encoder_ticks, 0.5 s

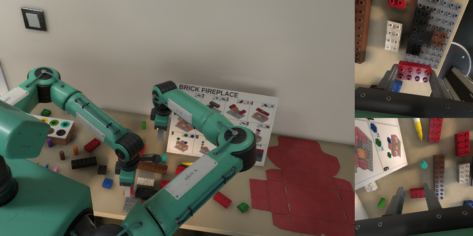R joints 104 28 -109 89 -78 78 -49, 640 -130 128, 0 0 -100, -96 -28 0, 39. L joints 90 2 -99 106 88 -81 34, 405 -116 71, 0 0 -100, -94 -34 0, 62. Torso joints 556. Base. Camera -157 -418 1012, 70 20 -68, 37 -92 11
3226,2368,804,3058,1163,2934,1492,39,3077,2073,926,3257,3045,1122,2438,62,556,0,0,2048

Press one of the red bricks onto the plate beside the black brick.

3225,2368,803,3058,1162,2933,1492,39,3067,2051,920,3244,3037,1124,2406,53,558,0,0,2048
